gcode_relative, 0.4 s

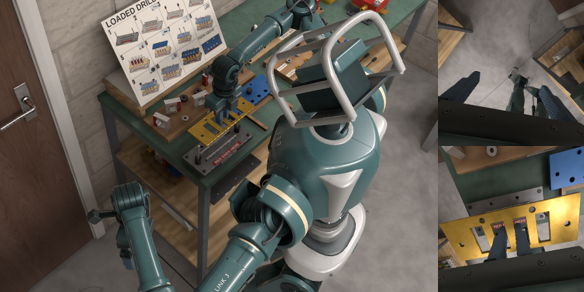R 377 -104 146, 0 -1 -100, -16 -99 1, 16. L 303 383 186, 0 0 -100, 39 -92 0, 110. Base. Camera -129 747 1286, 31 -52 -79, -83 -56 4

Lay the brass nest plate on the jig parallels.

T1 G91 G1 X1.5 Y8.2 Z-14.4 A0.3 B-0.2 C0.0 S8.0
